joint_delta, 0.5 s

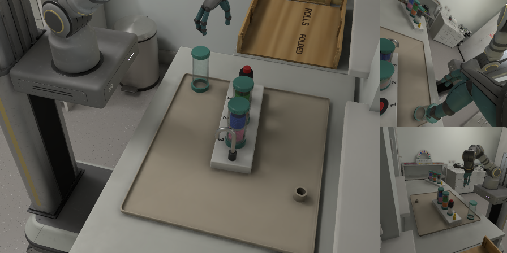R joints 15 49 66 75 139 -114 6, 437 124 276, 7 5 -100, -74 -67 -9, 63, tips 13 1 105, 20 77 106, 5 77 105. Torso joints 574. Base. Camera 680 -951 969, -20 68 -70, 96 28 0

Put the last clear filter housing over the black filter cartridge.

R459425511753357646215499t500500499i500500500m500500500 T499 B500500500
